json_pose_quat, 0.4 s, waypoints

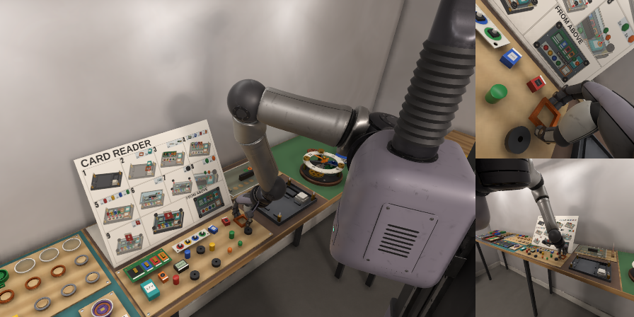R 372 -287 12, 0 0 -100, 86 -51 0, 37, tips 13 15 104, 20 65 105, 6 65 105, -8 34 53. Base. Camera 170 487 724, 25 -82 -52, -94 -32 6
{"arm": {"position": [0.372, -0.287, 0.012], "rotation": [0.000, -0.870, -0.494, 0.002], "gripper": 0.037, "thumb": [0.013, 0.015, 0.104], "index": [0.020, 0.065, 0.105], "middle": [0.006, 0.065, 0.105], "ring": [-0.008, 0.034, 0.053]}, "base": [0.000, 0.000, 0.000]}

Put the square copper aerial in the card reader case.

{"arm": {"position": [0.369, -0.293, 0.046], "gripper": 0.022, "thumb": [0.015, 0.035, 0.099], "index": [0.019, 0.054, 0.104], "middle": [0.005, 0.055, 0.102], "ring": [-0.008, 0.034, 0.050]}}
